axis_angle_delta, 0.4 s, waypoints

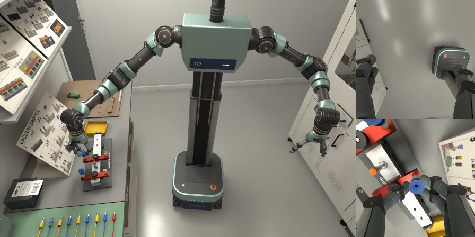R 462 -623 129, 0 -5 -100, -15 -99 5, 12, tips 0 -16 146, 12 14 147, -12 12 146. L 378 502 138, 0 0 -100, 0 -100 0, 126, tips 0 75 145, 12 -74 147, -12 -74 147. Base. Camera 1196 -104 1046, -75 -5 -66, -7 100 1

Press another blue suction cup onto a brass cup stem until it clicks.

right position: 0.0 0.0 0.0; gripper: 2.8; thumb: 0.0 -1.0 0.0; index: 0.0 1.0 0.0; middle: 0.0 1.1 0.0
left position: 0.0 0.0 0.0; rotation: 0.96 0.29 -0.02 0.1
base: 0.0 0.0 0.0
